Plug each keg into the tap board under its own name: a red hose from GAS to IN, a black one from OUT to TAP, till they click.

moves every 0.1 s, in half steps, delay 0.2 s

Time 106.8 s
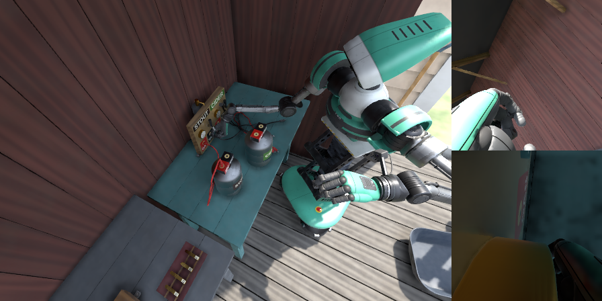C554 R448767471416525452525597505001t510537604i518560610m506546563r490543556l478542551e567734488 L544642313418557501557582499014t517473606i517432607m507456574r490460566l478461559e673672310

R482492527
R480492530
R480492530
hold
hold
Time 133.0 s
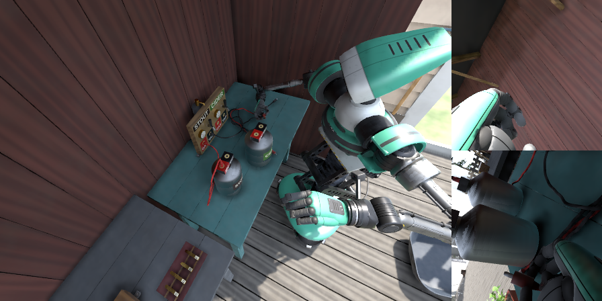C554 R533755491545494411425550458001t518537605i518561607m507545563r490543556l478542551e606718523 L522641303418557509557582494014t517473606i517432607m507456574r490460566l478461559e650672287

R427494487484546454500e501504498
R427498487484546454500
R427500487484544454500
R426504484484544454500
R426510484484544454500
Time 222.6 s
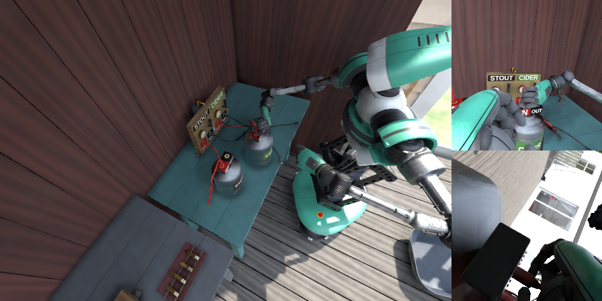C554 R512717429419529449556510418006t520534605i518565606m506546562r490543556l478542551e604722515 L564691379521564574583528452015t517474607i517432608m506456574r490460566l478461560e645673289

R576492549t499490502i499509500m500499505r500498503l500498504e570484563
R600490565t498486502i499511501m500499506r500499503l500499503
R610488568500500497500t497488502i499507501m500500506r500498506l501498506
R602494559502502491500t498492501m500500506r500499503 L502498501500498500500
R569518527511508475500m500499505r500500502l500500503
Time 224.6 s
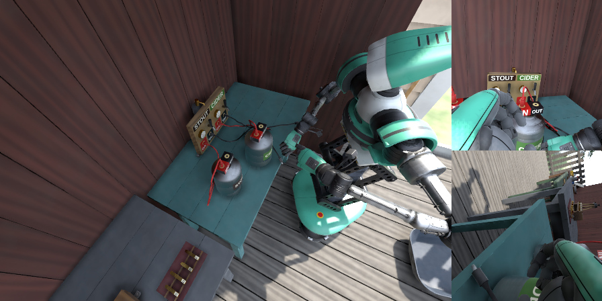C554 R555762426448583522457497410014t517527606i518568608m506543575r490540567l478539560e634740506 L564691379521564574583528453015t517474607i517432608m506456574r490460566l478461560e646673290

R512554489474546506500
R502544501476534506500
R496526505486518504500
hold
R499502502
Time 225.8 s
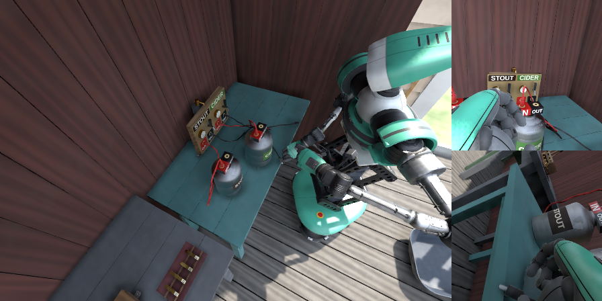C554 R556775424454586522429479433016t517525607i517569608m506544575r490540566l478539560e650744495 L564691379521564574583528453015t517474607i517432608m506456574r490460566l478461560e646673290

R477526515
R484518513
R492510506
hold
R500500500
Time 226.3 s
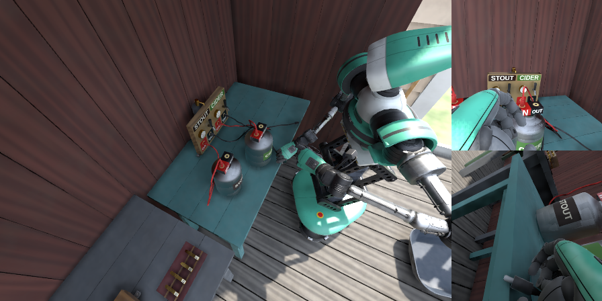C554 R550782428454586521429479433018t517524607i517571608m506544575r490540566l478539560e647744496 L564691379521564574583528453015t517474607i517432608m506456574r490460566l478461560e646673290

hold
hold
hold
hold
R503504500504504495500t500501499i500499499
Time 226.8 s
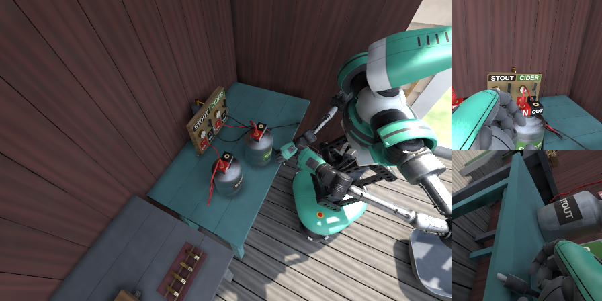C554 R550782428454586521429478433018t517524607i517571608m506544575r490540566l478539560e647744496 L564691379521564574583528453015t517474607i517432608m506456574r490460566l478461560e646673290

R505510497507508492500t500505498i501495498m500500498r500500499l501500499
R507510495507510492500t500503500i500497500m500500499r500500501l501500500
R505508497505510494500t500504499i500497499r500500499l500500499
Rt501508498i501493497m500500497r500501498l500500498
R500502500t500498500i500499500m500500501r500501500l500501500
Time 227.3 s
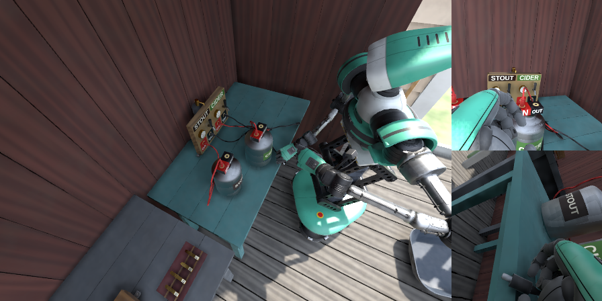C554 R551784428460587527424485437013t517527606i517567607m506543573r490540566l479539560e647745492 L564691379521564574583528453015t517474607i517432608m506456574r490460566l478461560e646673290

R500500500t500497501i500502501r500500501l500500501
Ri499504502
Rt500501501i500499501
R500500500t500502500i500498500
R500502500t500508497i501492497m500500497r500500498l501501498
Rt500504500i500496500m500501500r500500501l501500500
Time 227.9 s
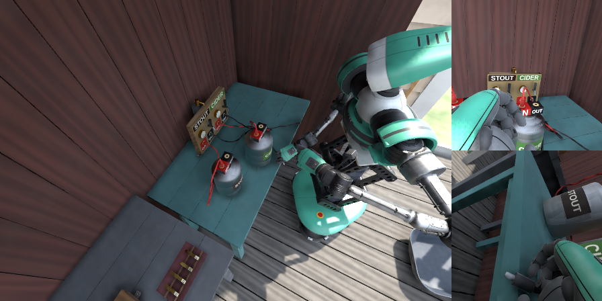C554 R551784428460587528423485438012t517527606i517566608m506543574r490540566l478539560e647745491 L564691379521564574583528453015t517474607i517432608m506456574r490460566l478461560e646673290

Ri500496501m500500501r500500501
R500500500t500499500i500499500r500500501
Rt501508496i502490495m500500498r500500498l500500498
Rt502517490i503484489m500500497r500500497
Rt503519490i504483489m500500497r500500497l501500497
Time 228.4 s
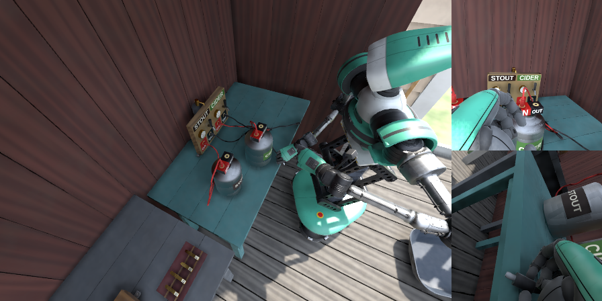C554 R551785428460587528423485438006t517531606i518561607m506543574r490540566l479539560e647745491 L564691379521564574583528453015t517474607i517432608m506456574r490460566l478461560e646673290

Rt503520489i503481489m500500497r500500497l501501497
Rt503519490m500500497r500500497
Rm500500497r500500497l500500498
Rm500500497r500500497l500500498
R500498500t503521487i505480487m500500497l500500498
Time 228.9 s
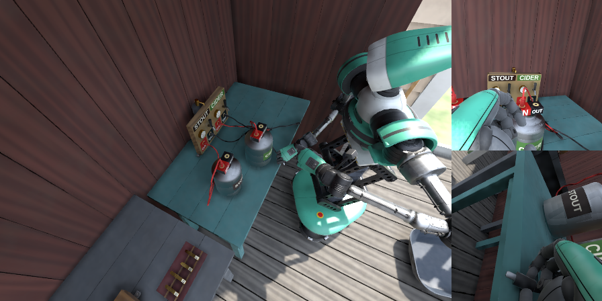C554 R551785428460587528423485438002t518535605i518559606m506544569r490540561l479540555e647745491 L564691379521564574583528453015t517474607i517432608m506456574r490460566l478461560e646673290

R502490501502492504500t503522486i505479486m500500497r500501497l500501498
R503480500504484511500i505478485m500500497l500501498
R506466502506468521500
R507454504507456529500
R508452507508450533500m500501499r499501499l500501499
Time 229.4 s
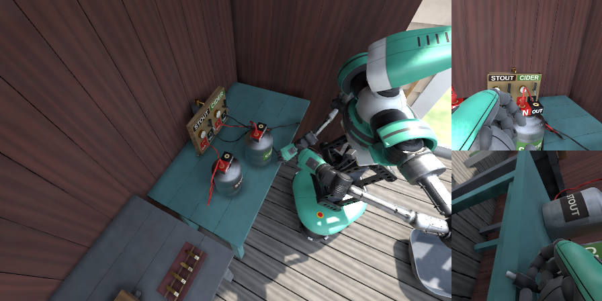C554 R551782428454585526429483432002t518535605i518559606m506544564r490541558l479541552e647744497 L564691379521564574583528453015t517474607i517432608m506456574r490460566l478461560e646673290

R506460508508450533500
R505466510508450533500
R501468511508450533500m500501499r500502499
R501470511508450533500
R501472514508450533500
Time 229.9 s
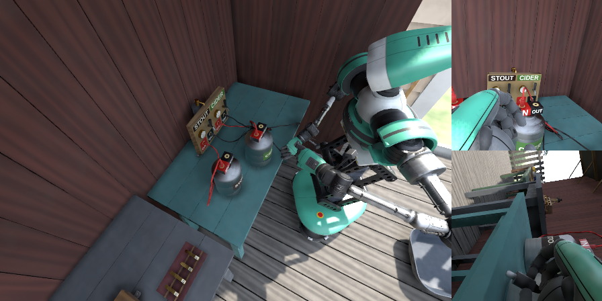C554 R552771429425566505471474408002t518535605i518559606m506545563r490542557l478542551e643732518 L564691379521564574583528453015t517474607i517432608m506456574r490460566l478461560e646673290

R501472514508450533500
R500470516508448533500
R500472516508448533500
R498470517508450533500
R496458520508450533500
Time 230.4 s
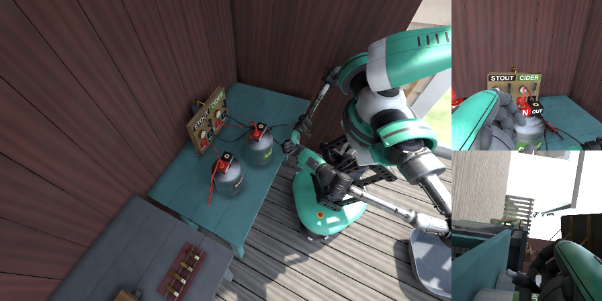C554 R551763431413542473520480404003t518535605i518559606m506545562r490543556l478542551e636719531 L564691379521564574583528453015t517474607i517432608m506456574r490460566l478461560e646673290

R495446525508450533500
R492436530510450532500
R491432532510450532500
R489438528508456528500
R490450521505466522500
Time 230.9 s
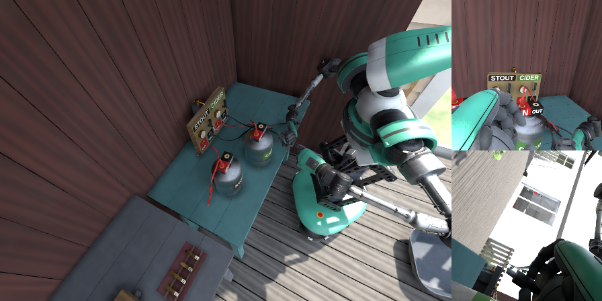C554 R551749436424521439562499422003t519535606i518559606m506545562r490543556l478542551e629707538 L564691379521564574583528453015t517474607i517432608m506456574r490460566l478461560e646673290

R494470510502480513500
hold
R501498498
hold
R500500500502500501500
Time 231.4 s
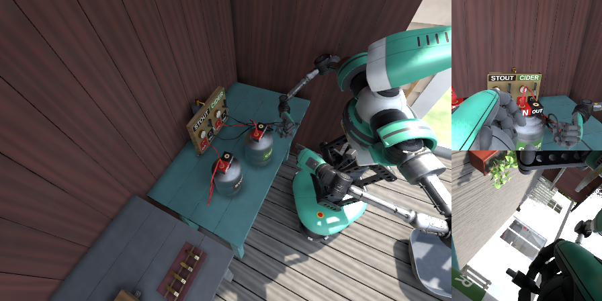C554 R550741439436514425577510437003t519535606i518559606m506545562r490543556l478542551e626705538 L564691379521564574583528453015t517474607i517432608m506456574r490460566l478461560e646673290

R500500500
R498492499502502501500
R497478500
R492460501502504501500
R489442501503504500500t501522485
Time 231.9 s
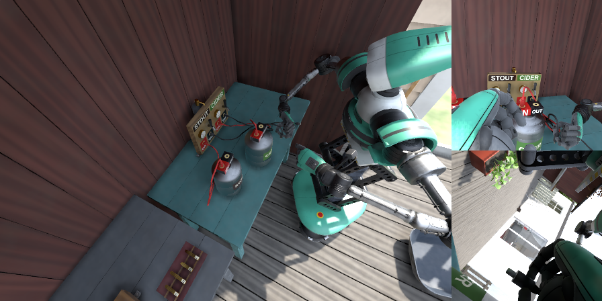C554 R550740439435514425576511436003t519535606i518559606m506545562r490543556l478542551e626704538 L564691379521564574583528453015t517474607i517432608m506456574r490460566l478461560e646673290

R484432500504506501500
R480430502504506501500
R477432502502508501500
R473432501502512501500
R467436501502514501500
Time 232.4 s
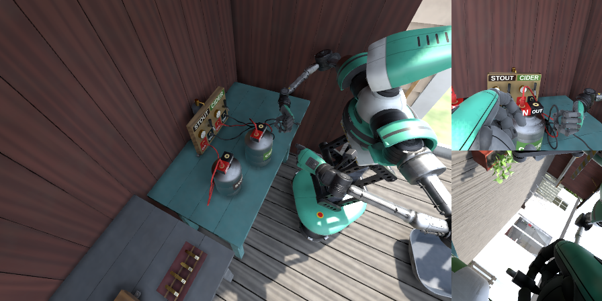C554 R546725440432516428573513433002t520535605i518559606m506545562r490543556l478542551e624698541 L564691379521564574583528453015t517474607i517432608m506456574r490460566l478461560e646673290

R462438502500516500500
R455446501499518502500
R449454501499520502500
R442464503500522500500
R438470505500526500500
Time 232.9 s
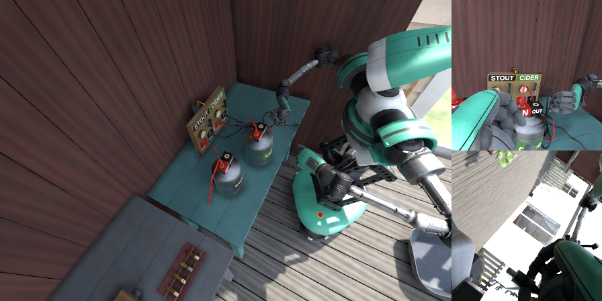C554 R536710440423515438563513424002t520535605i518559606m506545562r490543556l478542551e620695541 L564691379521564574583528453015t517474607i517432608m506456574r490460566l478461560e646673290

R442478506502524501500t499522485
R455486503502520501500
R472492502502512501500
R487496502
R496498502500502500500
